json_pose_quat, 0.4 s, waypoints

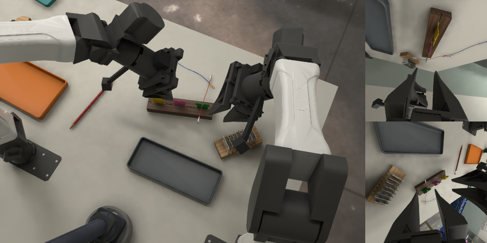R 321 -118 117, -7 60 -80, -21 78 60, 40. L 332 14 110, 22 -64 -74, 95 30 1, 40. Camera 22 -205 815, 33 21 -92, 45 -89 -4
{"right": {"position": [0.321, -0.118, 0.117], "rotation": [0.001, 0.110, -0.942, -0.316], "gripper": 0.040}, "left": {"position": [0.332, 0.014, 0.110], "rotation": [0.297, 0.551, 0.751, -0.209], "gripper": 0.040}}

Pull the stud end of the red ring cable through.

{"done": true}
